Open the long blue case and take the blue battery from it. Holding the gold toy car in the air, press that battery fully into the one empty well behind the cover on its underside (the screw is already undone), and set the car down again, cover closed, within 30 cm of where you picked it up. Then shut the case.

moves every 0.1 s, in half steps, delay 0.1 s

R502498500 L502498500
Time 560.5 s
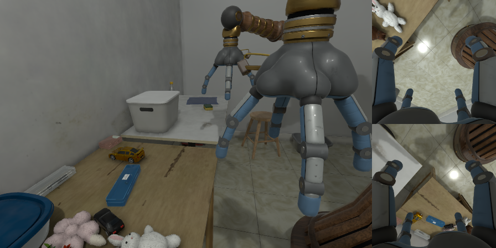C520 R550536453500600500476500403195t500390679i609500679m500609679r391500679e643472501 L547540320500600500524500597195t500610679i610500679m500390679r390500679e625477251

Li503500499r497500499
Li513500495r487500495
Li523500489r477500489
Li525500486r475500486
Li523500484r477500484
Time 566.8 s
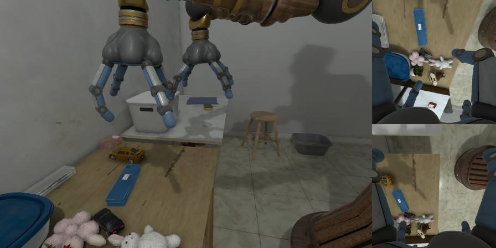C520 R518531421507600505555501417195t500363659i637500662m500637662r363500662e596449478 L467527361488599500579510561110t500569679i646500658m500439679r354500657e578464359

R477492473500488502500 L420482542499514506500t500495499i499500501m500508498r501500501
R484492480498492502500 L431484537499508506500t500499500i501500500m500501500r499500500
R488494484498494500500 L447486531501506506500t500497499m500504499
R488496484500496500500 L465490522t500496500m500497501
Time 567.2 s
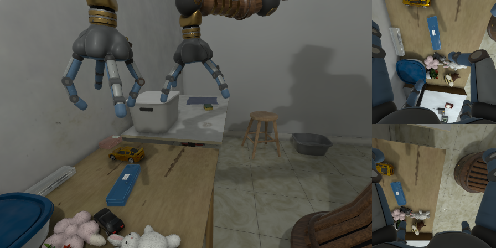C520 R512529415507600505563500422195t500363659i637500662m500637662r363500662e591447473 L448524371485599499584513552098t500562679i646500657m500444678r354500657e562446357

L482496512
R501498496
L506498501m500499500
hold
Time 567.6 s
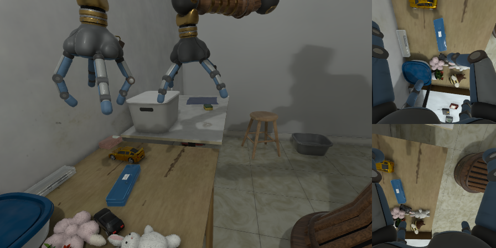C520 R511529414507600506564500423195t500363659i637500662m500637662r363500662e590446471 L444524373484599500585513552095t500557679i645500658m500442679r355500658e559442356

hold
hold
L506498499
R504498501 L510496497
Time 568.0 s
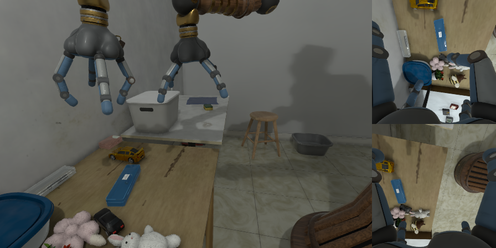C520 R511529414507600506564500423195t500363659i637500662m500637662r363500662e590446471 L444523373484599500585514552095t500557679i645500658m500442679r355500658e560443356

hold
L508496499
hold
hold
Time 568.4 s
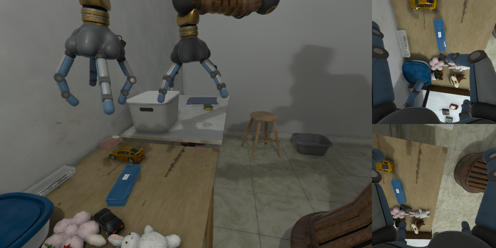C520 R511529414507600506564500423195t500363659i637500662m500637662r363500662e591446471 L445523373484599500585514552095t500557679i645500658m500442679r355500658e561444357

R502498500
R502502500 L504502499
R504510501e493506495 L504510499e483494488
R504520501e493516495 L504518499e485506490
R502528500e495530493 L504528499e487516492
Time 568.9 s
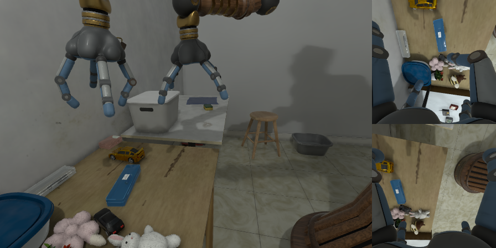C520 R511532414507600506564500423195t500363659i637500662m500637662r363500662e590448472 L445526373484599500585513552095t500557679i645500658m500442679r355500658e560446356

R502536500e495536491 L504534501e487520492
R502544498e495540489 L506542499e485522488
R502544498e495540489 L506544499e483520488
R502540498e495538491 L506540499e485520490
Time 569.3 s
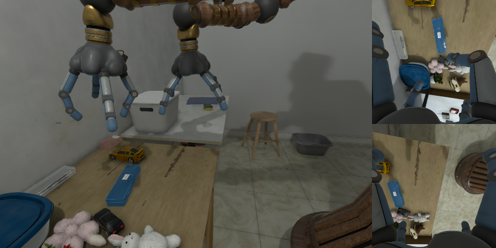C520 R511542414507600506564500423195t500363659i637500662m500637662r363500662e590457471 L445536373484599500585513552095t500557679i645500658m500442679r355500658e560454355

R502534500e495536493 L504532501e487520492
R502532500e495536493 L504532501e487520494
R504536501e495538493 L506534499e487522492
R504536501e495536493 L506534499e487522490
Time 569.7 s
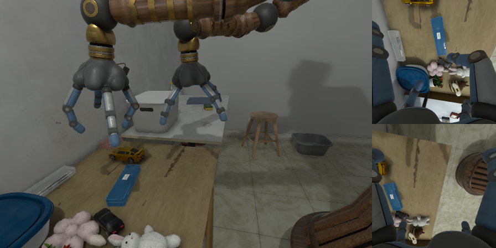C520 R511551414507600506564500423195t500363659i637500662m500637662r363500662e590465471 L445545373484599500585513552095t500557679i645500658m500442679r355500658e560463356

R502534500e495534493 L504534499e487520492
R502534498e495536493 L504534499e487520492
R502534498e495536491 L506532499e487522492
R502534500e495536491 L506532499e487520492
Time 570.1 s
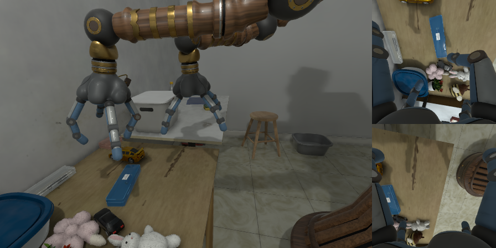C520 R511559414507600506564500423195t500363659i637500662m500637662r363500662e590474471 L445553373484599500585513552095t500557679i645500658m500442679r355500658e560471355

R502534500e495536493 L504534501e487518492
R502536500e495536493 L504534499e487522492
R502534500e495536493 L504532499e487524492
R502536500e497538494 L504536499e487524490
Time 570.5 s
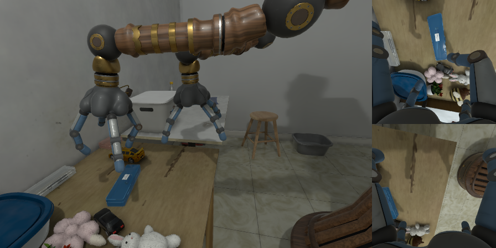C520 R511566414507600506564500423195t500363659i637500662m500637662r363500662e590482471 L445561373484599500585513552095t500557679i645500658m500442679r355500658e560479356

R502536498e497538494 L506536499e487524492
R504538499e497538494 L506536499e487522492
R504534501e497536494 L504532501e487520492
R502534500e495536493 L504532499e487520492
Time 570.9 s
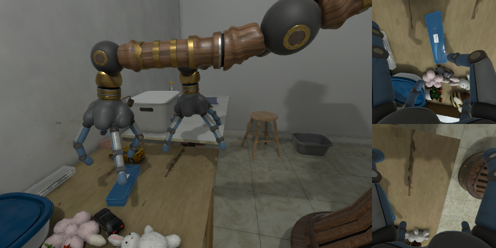C520 R511575414507600506564500423195t500363659i637500662m500637662r363500662e591490471 L445569373484599500585513552095t500557679i645500658m500442679r355500658e560487355

R500534500e495534493 L504532499e489522492
R502536500e495536493 L504534499e489522492
R502536500e497538494 L504534499e487522492
R502536498e497538494 L506534501e489524492
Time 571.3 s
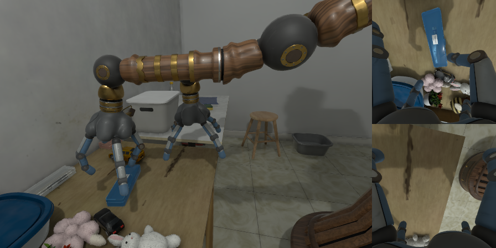C520 R511583414507600506564500423195t500363659i637500662m500637662r363500662e590499471 L445577373484599501585513552095t500557679i645500658m500442679r355500658e560496355

R502534498e495536493 L506534499e489524492
R502530500e495534495 L504532499e489522492
R502524500e494532497 L504524499e489524494
R502516500e494526497 L504514499e490516497
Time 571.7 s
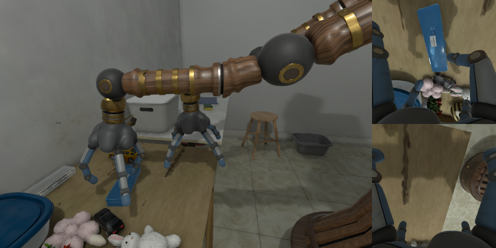C520 R511591414506600506564500423195t500363659i637500662m500637662r363500662e590506471 L445585373484599500585513552095t500557679i645500658m500442679r355500658e560504356

R502508500e497512496 L504506501e489500494
L504498501
hold
hold
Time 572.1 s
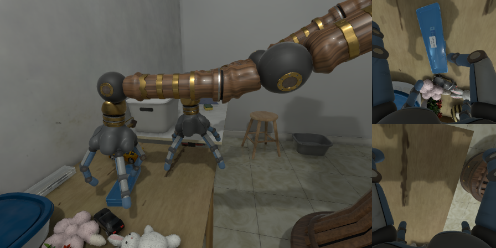C520 R511591414507600506564500423195t500363659i637500662m500637662r363500662e590508472 L445586373484599500585514552095t500557679i645500658m500442679r355500658e560506356

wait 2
R502498500
Re497506496 L504496499e489494494
Re494510497 Le490502497
Re494512499 Le492506499
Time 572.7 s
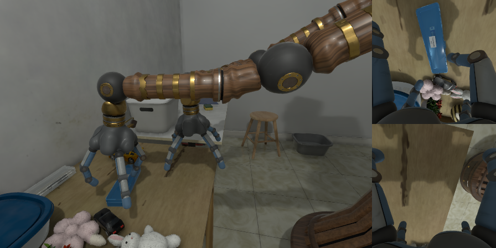C520 R511592414506600505564500423195t500363659i637500662m500637662r363500662e590509472 L445585373484599500585514552095t500557679i645500658m500442679r355500658e560508356

R502496500e494514501 Le492508501
Re492516501 Le490514501
Re492518501 Le490518501
Re492522501 Le492520503
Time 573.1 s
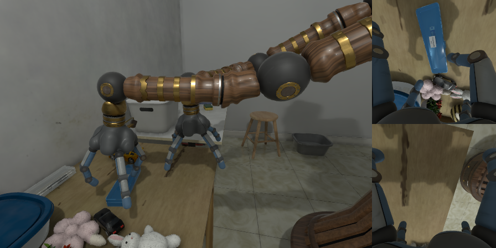C520 R511591414506600506564500423195t500363659i637500662m500637662r363500662e589513474 L445586373484599501585514552095t500557679i645500658m500442679r355500658e561514358

Re492524501 Le490520501
Re492522501 Le490520501
Re492522501 L502496498e490518501
Re492522499 Le488518500
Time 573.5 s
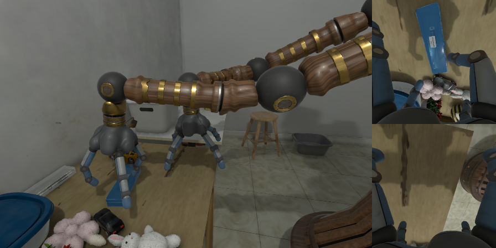C520 R511591414506600506564500423195t500363659i637500662m500637662r363500662e588518475 L445585373484599501585514552095t500557679i645500658m500442679r355500658e561521360

Re490522499 Le488518500
Re490522499 Le488518500
Re490522499 Le488518500
Re490522499 Le488518500
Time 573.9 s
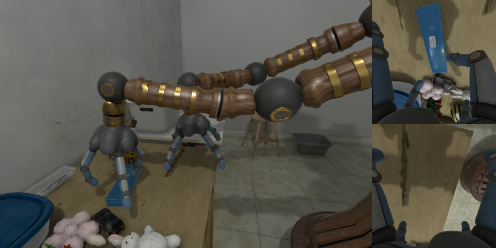C520 R511591414506600506564500423195t500363659i637500662m500637662r363500662e587523477 L445585373484599501585513552095t500557679i645500658m500442679r355500658e561527361

Re492522499 Le488518500
Re492522499 L504500501e488518500
Re490522499 Le488518498
Re490522499 Le488516500
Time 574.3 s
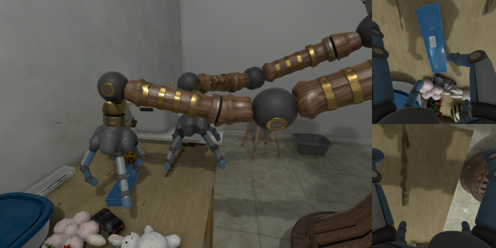C520 R511591414506600506564500423195t500363659i637500662m500637662r363500662e586528478 L446585373484599501585514552095t500557679i645500658m500442679r355500658e560534362

R502500498e492520497 L502498498e488512500
Re492514497 Le490508499
Re495508495 Le490502497
Re497506496 Le491498495
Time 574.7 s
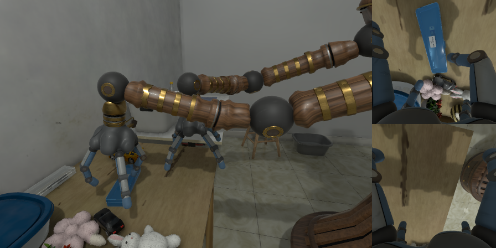C520 R511591414506600506564500423195t500363659i637500662m500637662r363500662e585531478 L445585373484599501585514552095t500557679i645500658m500442679r355500658e559537363

hold
hold
hold
hold
Le488502482
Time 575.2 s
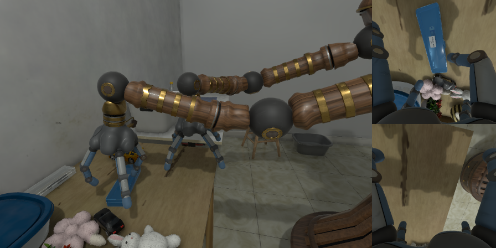C520 R511591414506600506564500423195t500363659i637500662m500637662r363500662e585532478 L446585373484599500585514552095t500557679i645500658m500442679r355500658e559538363

Le488508472
Li501500499e488506470
Le488502470
Le486500470
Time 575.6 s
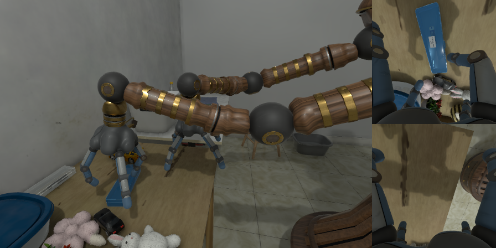C520 R511591414507600506564500423195t500363659i637500662m500637662r363500662e585532478 L445585373484599500585514552095t500557679i645500658m500442679r355500658e558541357

Le488500470
Le488498470
hold
Le491494489
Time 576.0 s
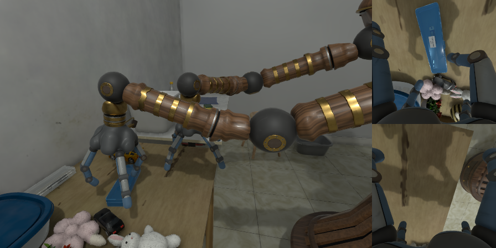C520 R511591414507600506564500423195t500363659i637500662m500637662r363500662e585532478 L446586373484599500585514552095t500557679i645500659m500442679r355500658e556542352

L502498500
hold
hold
hold
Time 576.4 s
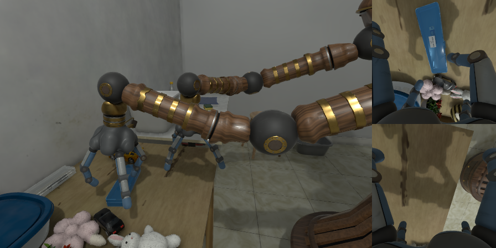C520 R511591414507600506564500423195t500363659i637500662m500637662r363500662e585532478 L445586373484599500585514552095t500557679i645500659m500442679r355500658e556542351

hold
L502496502
L499494506e489484491
L499492510500502500500e486482482
L499492510502504500500e484484480
L498494512e482482480
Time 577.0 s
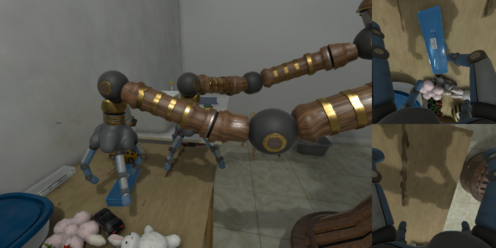C520 R511592414507600506564500423195t500363659i637500662m500637662r363500662e585532478 L445584375484599501585513550095t500557679i645500659m500442679r355500658e554541349

L500496512502502498500e483478478
L503500506503502496500e481478473
L506504503501500496500r499500499e481478473
L506508499501500494500e483476474
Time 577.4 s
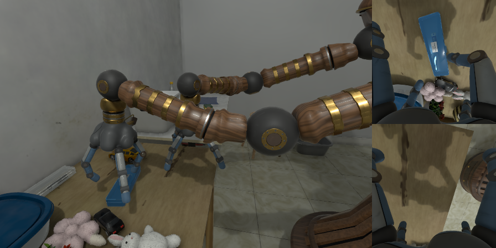C520 R511592414507600506564500423195t500363659i637500662m500637662r363500662e585532478 L445585377487599501586511550095t500557679i645500659m500442679r355500658e551538343

L509512495501500494500e483478474
L509516489501498494500e487482476
L510514487501498494500e488482480
L509510489501498494500e490482485
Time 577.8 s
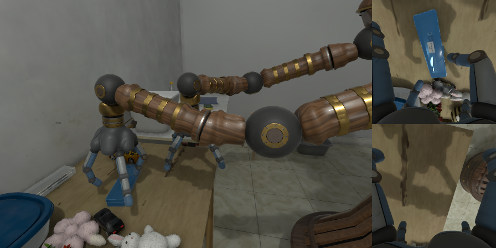C520 R511591414507600506564500423195t500363659i637500662m500637662r363500662e585532478 L446589375491600500586508551095t500557679i645500659m500442679r355500659e549536337

L507508491501498496500e491484491
L505504493e492486497
hold
hold
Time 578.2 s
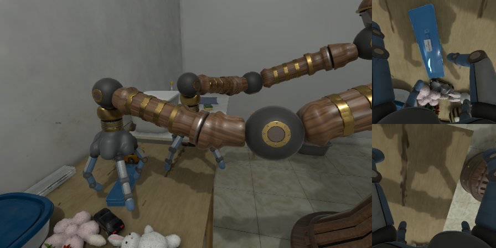C520 R511592414507600506564500423195t500363659i637500662m500637662r363500662e585532478 L447590374493600501586506551095t500557679i645500659m500442679r355500659e548535335

hold
hold
hold
L502496500
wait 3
L502506498498500498500m500501500
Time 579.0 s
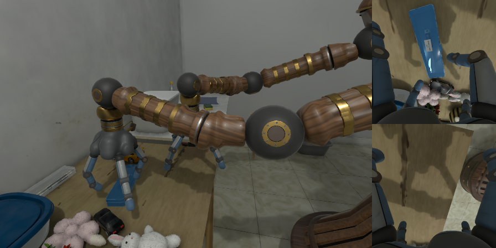C520 R511592414507600506564500423195t500363659i637500662m500637662r363500662e585532478 L447590374493600501586506551095t500557679i645500659m500442679r355500659e548535335

L502516498t500491498i499500500m500514497r501500500
L502526500500500498500t500498500i501500499m500502500r499500499
L502534500501500496500t500492498i501500499m500512497r499500499
L502532500t500502501m500496501
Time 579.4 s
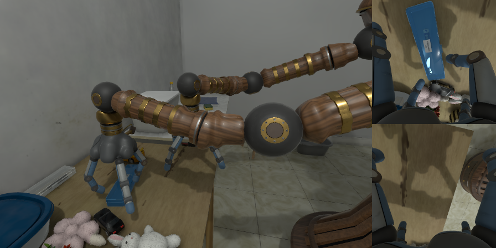C520 R511592414507600506564500423195t500363659i637500662m500637662r363500662e585532478 L447595374495600500586504551084t500553678i642500661m500449678r358500661e548533337

L502524500t500501501i505500496r495500496
L504516499500500500500
L504508499i503500497r497500497
hold
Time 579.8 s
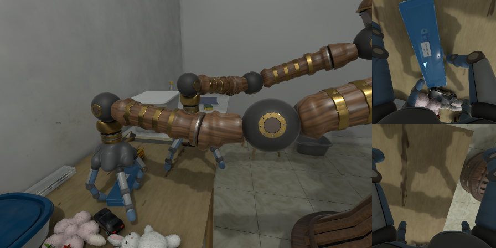C520 R511592414507600506564500423195t500363659i637500662m500637662r363500662e585532478 L447600374497600500586503551087t500554679i646500658m500447678r354500658e548532338

hold
hold
Lt500494500m500505500
Lt500489500m500510500
Lt500488500m500511500
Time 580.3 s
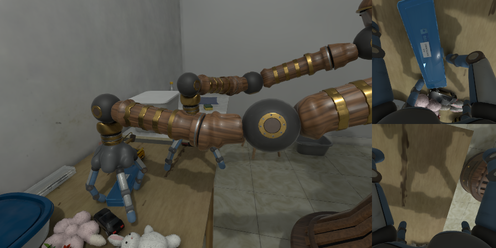C520 R511592414507600506564500423195t500363659i637500662m500637662r363500662e585532478 L447601374496600500586503551083t500551679i646500657m500448678r354500657e548532338

Lt500488500m500511500
Lt500499500m500503500
Lt500498498i498500502m500504498r502500502
Lt500496497i493500506m500508496r507500506
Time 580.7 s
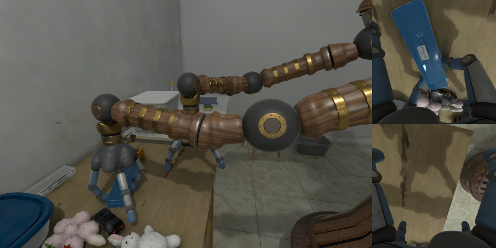C520 R511592414507600506564500423195t500363659i637500662m500637662r363500662e585532478 L447601374496600500586503551065t500541679i646500657m500457679r354500657e548532338

Lt500489496m500514495
Li492500506r508500506
Li492500506m500510498r508500506
Lt500493498i492500506r508500506
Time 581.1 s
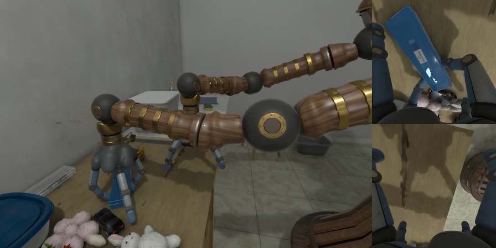C520 R511592414507600506564500423195t500363659i637500662m500637662r363500662e585532478 L447601374496600500586503551057t500538677i637500665m500461677r363500665e548532338

Li492500505r508500505
Li492500505m501511496r508500505
R502500500 L508498501t500493498i492500505r508500505
R500504500 L514498502500502500500i492500505r508500505
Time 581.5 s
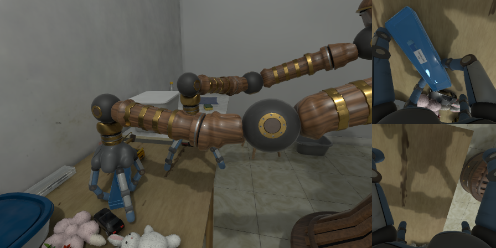C520 R511592414507600506564500423195t500363659i637500662m500637662r363500662e585532478 L447601374496600500586503551057t500538678i629500670m500461678r371500670e548533338

R498508502 L526498505498504498500t500492497i491500505m500511496r509500505
R498510502500498500500 L537498509498506498500
R498512502 L545500512500508498500
R496516501 L549500510501510496500i495501502r504500501
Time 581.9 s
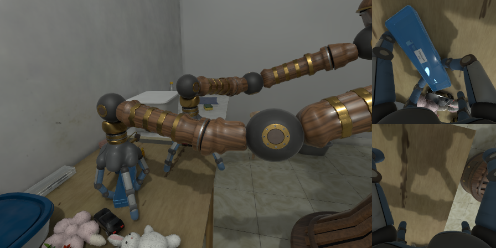C520 R510594414507600506564500424195t500363659i637500662m500637662r363500662e585533478 L452601376497600500588503548057t500538678i621499675m501461678r380500676e552542335

R494518501 L551500513501510496500
R494518503 L549500514499510496500i495501502r503500501
R494516503 L545500512499510496500
R496514503 L539500511501508496500
